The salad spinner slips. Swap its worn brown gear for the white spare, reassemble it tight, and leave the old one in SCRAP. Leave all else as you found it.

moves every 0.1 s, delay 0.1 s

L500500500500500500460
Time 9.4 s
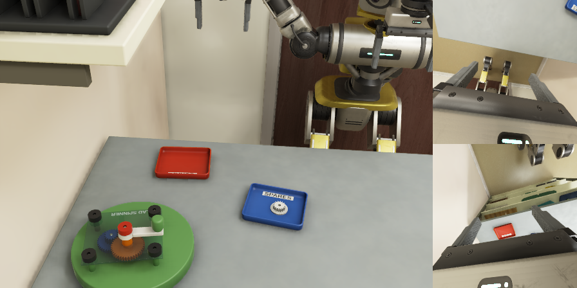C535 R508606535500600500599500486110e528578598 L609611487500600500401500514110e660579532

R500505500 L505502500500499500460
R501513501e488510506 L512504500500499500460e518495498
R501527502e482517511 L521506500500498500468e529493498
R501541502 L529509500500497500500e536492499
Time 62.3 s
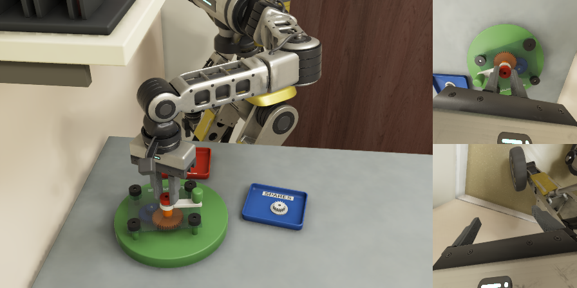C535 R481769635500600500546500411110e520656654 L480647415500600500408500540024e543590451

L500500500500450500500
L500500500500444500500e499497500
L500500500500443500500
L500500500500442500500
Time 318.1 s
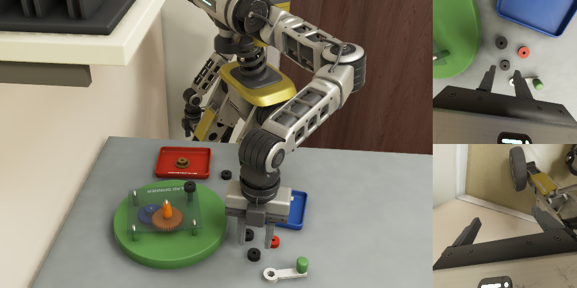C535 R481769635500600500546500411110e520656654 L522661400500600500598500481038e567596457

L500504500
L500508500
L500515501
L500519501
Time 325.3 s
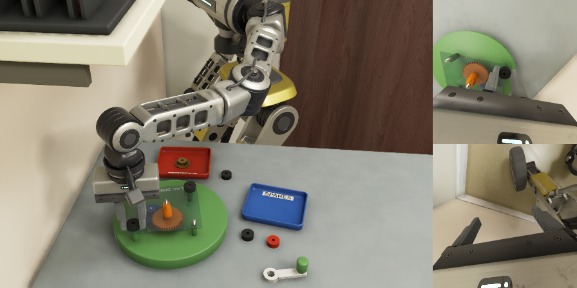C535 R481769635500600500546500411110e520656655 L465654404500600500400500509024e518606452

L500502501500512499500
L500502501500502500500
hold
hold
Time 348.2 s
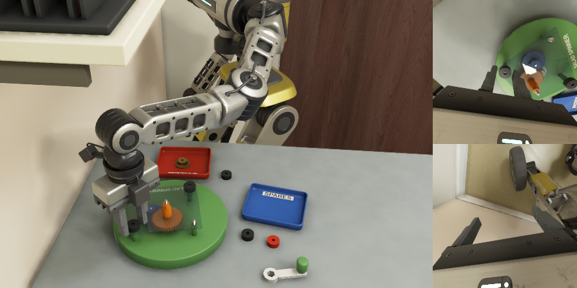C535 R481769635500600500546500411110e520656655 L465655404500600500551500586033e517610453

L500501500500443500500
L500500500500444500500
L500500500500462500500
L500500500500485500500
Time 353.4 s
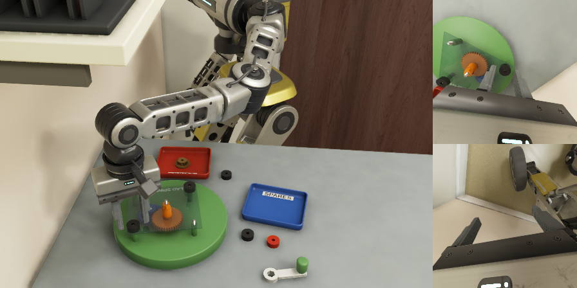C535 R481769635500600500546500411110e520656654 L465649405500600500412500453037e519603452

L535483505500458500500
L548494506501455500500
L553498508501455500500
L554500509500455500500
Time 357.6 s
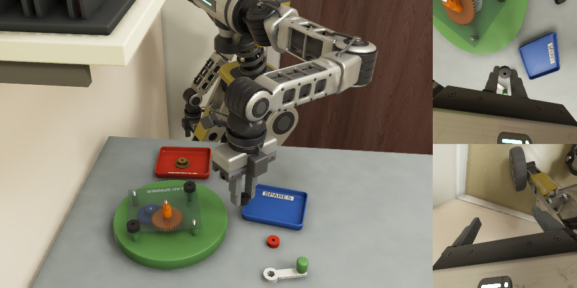C535 R481769635500600500546500411110e520656654 L514643412500600500569500573024e567596457

L463498493500454500500
L465500493500457500500
L469500495499463500500
L477500496499473500500
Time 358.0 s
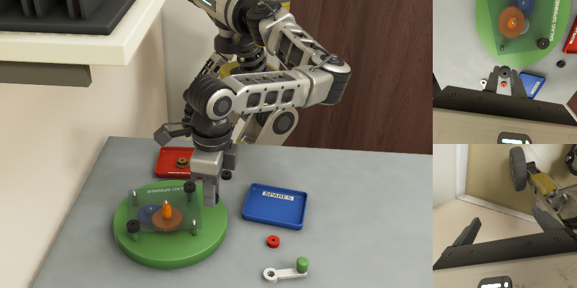C535 R481769635500600500546500411110e520656654 L499642409500600501509499600024e553602452

L486500497500483500500
L493500499500492500500
hold
L500500500
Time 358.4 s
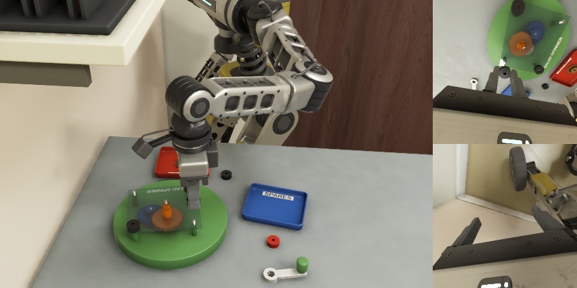C535 R481769635500600500546500411110e520656654 L493642408500600500487500599024e548604451

hold
L500501500
L500506500
L500513500
L501521500
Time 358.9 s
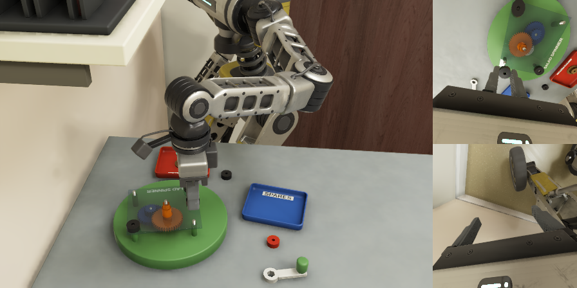C535 R481769635500600500546500411110e520656654 L493644408501600500487500599024e549604451

L501524500
L500519500
L500511500e502498500
L500507500
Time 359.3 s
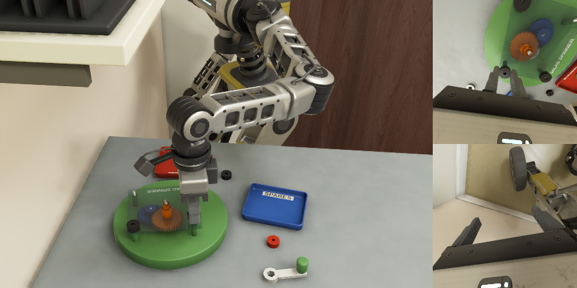C535 R481769635500600500546500411110e520656654 L493652408501600500488500599024e550605451

L500504500
L500503500
hold
hold
L500501500500524500500
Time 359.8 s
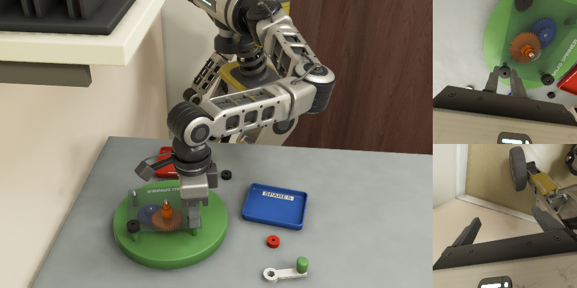C535 R481769635500600500546500411110e520656654 L493654408500600500488500599024e550605451

L500501500500548500500
L500501500500557500500
L500501500500557500500
L500501500500558500500
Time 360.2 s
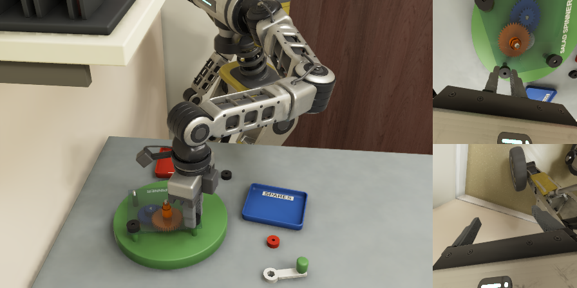C535 R481769635500600500546500411110e520656654 L493654408500600500553500585024e551605451

L500501500500558500500
L500501499500557500500
L500501499501557500500
L500501499500558500500
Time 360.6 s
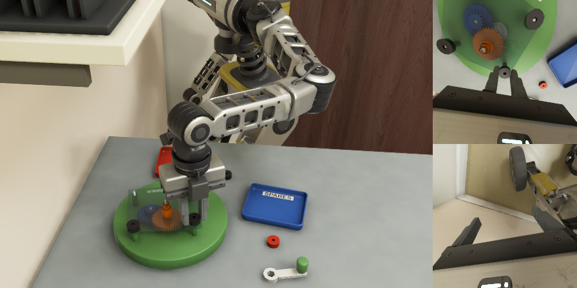C535 R481769635500600500546500411110e520656654 L493654408500600500600500504024e551605452

L500501499500558500500
L499501499500558500500
L499501499500558500500
L499501499500557500500
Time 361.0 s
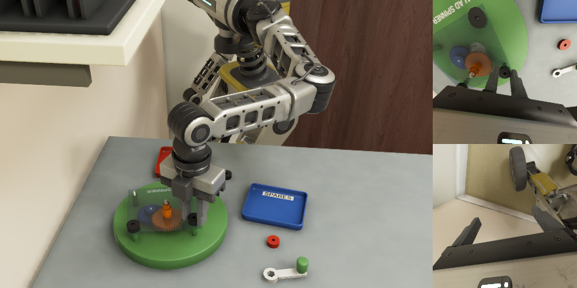C535 R481769635500600500546500411110e520656654 L493654408500600500574500433024e551605451

L499502500500557500500
L499502500500558500500
L499502500500558500500
L499502500500558500500
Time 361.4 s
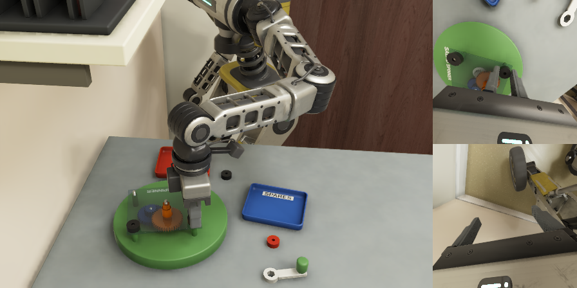C535 R481769635500600500546500411110e520656654 L493654408500600500486500401024e551605452

L499502500501558500500e500497500
L499502500501558500500
L499502500500558500500
L499502500500558500500
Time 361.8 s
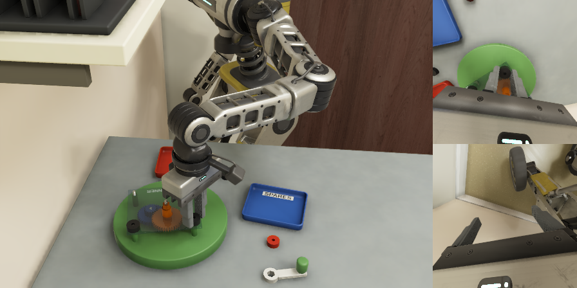C535 R481769635500600500546500411110e520656654 L493654408500600500415500447024e551604452

L499502500501557500500
L499502500500557500500
L499502500500554500500
L500502500500534500500
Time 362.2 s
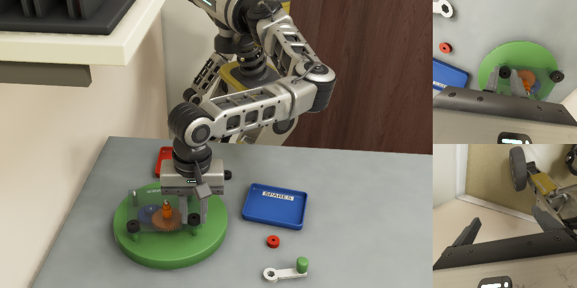C535 R481769635500600500546500411110e520656654 L493654408500600500402500519024e551604452

L500502500500512500500
hold
hold
L500500500500500500500
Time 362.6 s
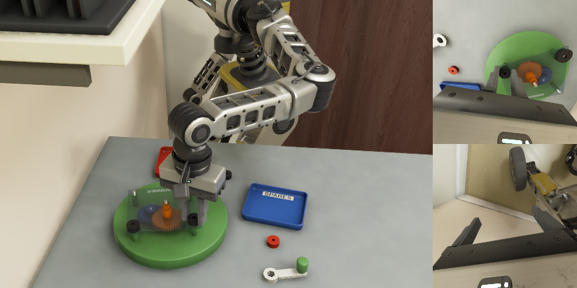C535 R481769635500600500546500411110e520656654 L493654408500600500408500539024e551604452

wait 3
L500500500500500500510
L500500500500500500509
hold
hold
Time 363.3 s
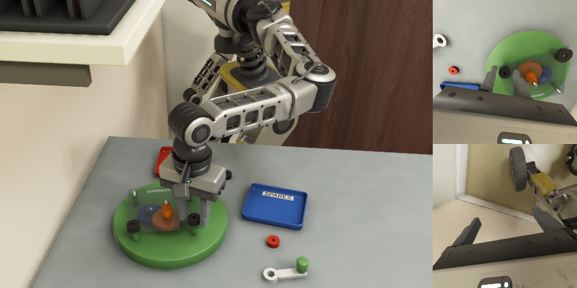C535 R481769635500600500546500411110e520656654 L493654408500600500408500539033e551604452

L500500500500498500500
L500500500500480500500
L500500500500457500500
L499500500500445500500
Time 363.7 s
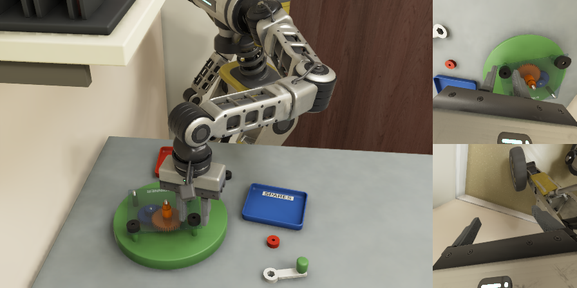C535 R481769635500600500546500411110e520656654 L493654408500600500400500508033e551604452

L499501500500443500500
L500501500500443500500
L501500500500442500500
L500500500500442500500
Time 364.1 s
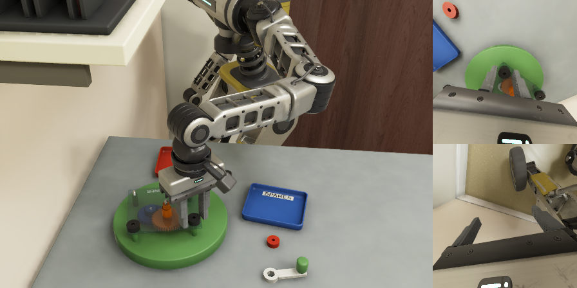C535 R481769635500600500546500411110e520656654 L493654408500600500430500429033e551605452

L500500500500443500500
L500500500500443500500
L500500500500442500500
L500500500500442500500
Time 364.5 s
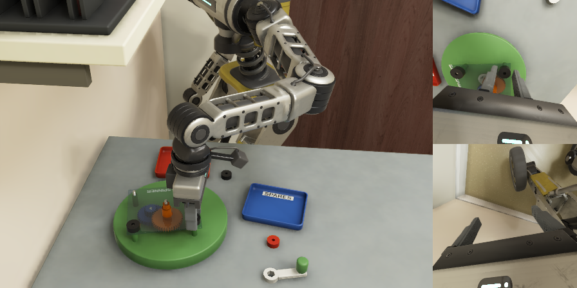C535 R481769635500600500546500411110e520656654 L493654408500600500509500400033e550605451

L500500500500442500500
L500500500500443500500
L500500500500443500500
L500500500500442500500
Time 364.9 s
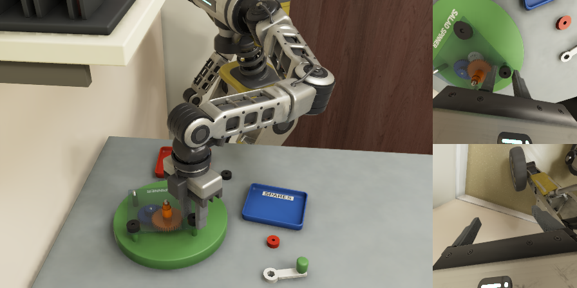C535 R481769635500600500546500411110e520656654 L493654408500600500588500452033e550606452

L500500500500442500500
L500500500500443499500e502497501
L500500500500443499500
L500499500500442500500
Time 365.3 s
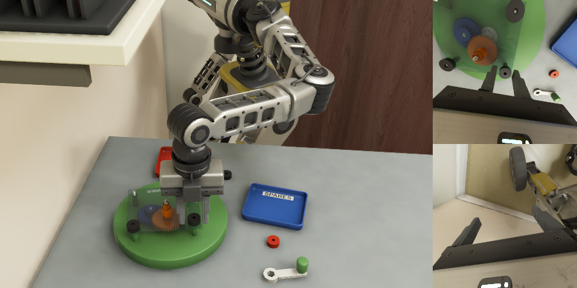C535 R481769635500600500546500411110e520656654 L493654408500600500597500526033e550605451

L500500501500442500500
L500500500500442500500
L500500500500443500500
L500501500500443500500
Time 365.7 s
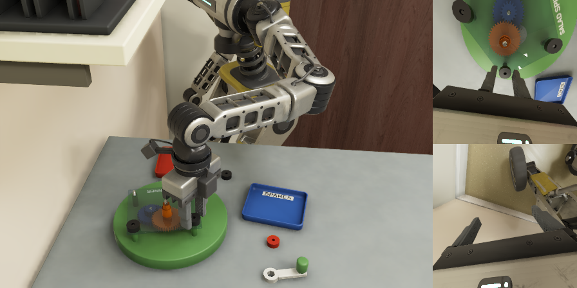C535 R481769635500600500546500411110e520656654 L493654408500600500542500591033e551605452

L500500500500444500500
L500500500500462500500
L500500500500485500500
hold
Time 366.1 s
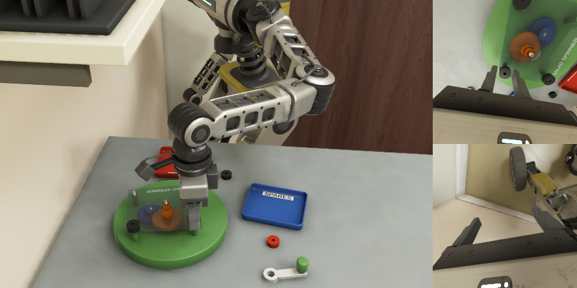C535 R481769635500600500546500411110e520656654 L493654408500600500487500599033e551606452

hold
L500500500500500500467
hold
hold
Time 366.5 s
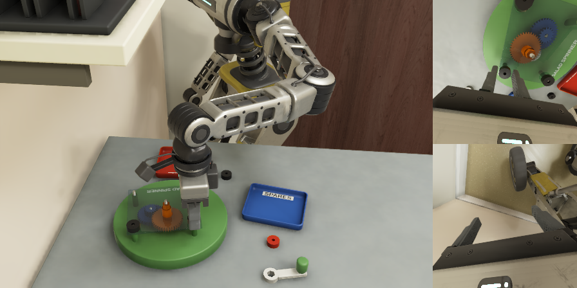C535 R481769635500600500546500411110e520656654 L493654408500600500487500599024e551606452

hold
L500500500500509500500
L500500500500532500500
L500500500500550500500
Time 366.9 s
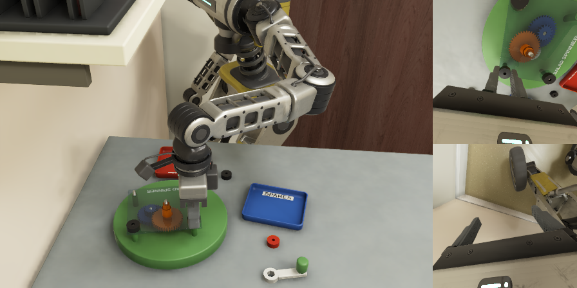C535 R481769635500600500546500411110e520656654 L493654408500600500519500598024e551606452

L500500500500556500500
L500500500500557500500
L500500500500558500500
L500500500500558500500
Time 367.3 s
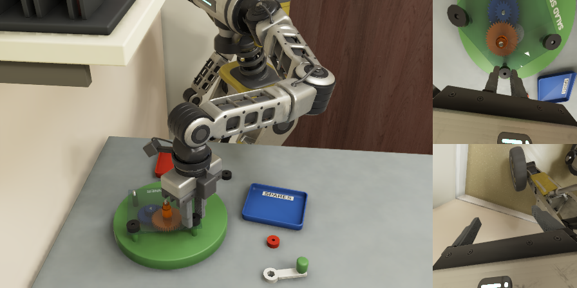C535 R481769635500600500546500411110e520656654 L493654408500600500581500558024e551606452

L500500499500558500500
L500500499500558500500
L500500500500557500500
L500500500500557500500
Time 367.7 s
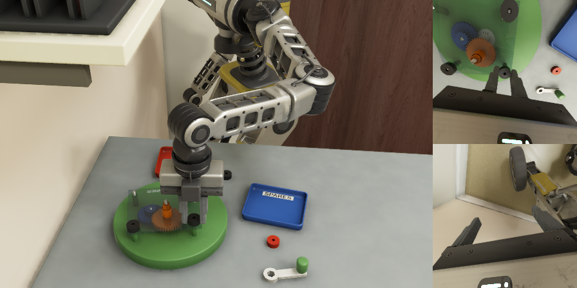C535 R481769635500600500546500411110e520656654 L493654408500600500597500475024e551606452

L500500500500558500500
L499500500500558500500
L499500500500558500500e501496500
L499500500500558500500
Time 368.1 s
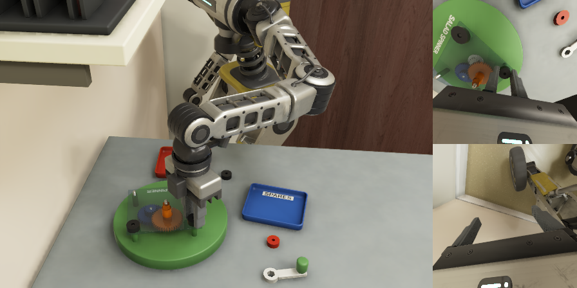C535 R481769635500600500546500411110e520656654 L493654408500600500533500406024e551605452

L499500500500557500500
L499500500500557500500
L499500501500558500500
L499500501500558500500
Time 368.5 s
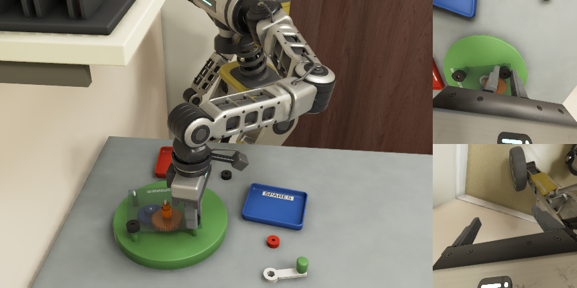C535 R481769635500600500546500411110e520656654 L493654408500600500449500414024e551605452

L499500501501558500500
L499500501501558500500
L500500501500558500500
L500500501500558500500
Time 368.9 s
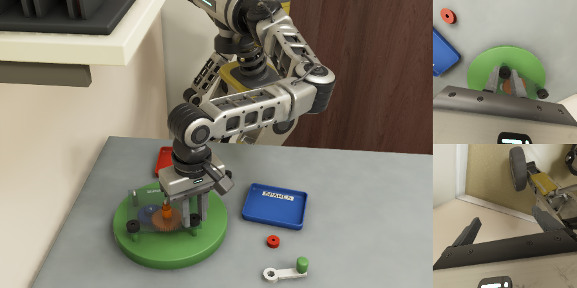C535 R481769635500600500546500411110e520656654 L493654408500600499401500484024e551605452

L500500501501557500500
L500500501501548500500
L500500501500527500500
hold
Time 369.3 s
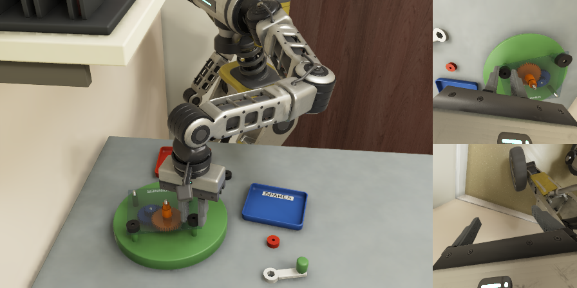C535 R481769635500600500546500411110e520656654 L493654408500600500408500539024e551605452

hold
L500500501500499500510
L500500501500499500509
hold
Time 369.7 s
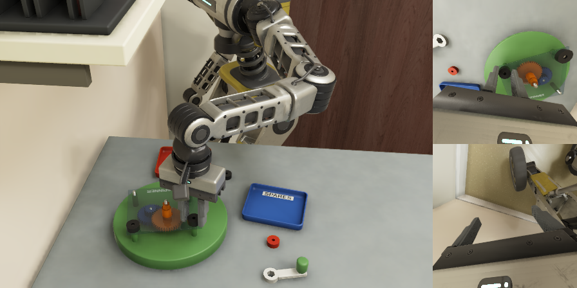C535 R481769635500600500546500411110e520656654 L493654408500600500408500539033e551605452

hold
L500500500501498500500
L500500500500481500500
L500499500500458500500
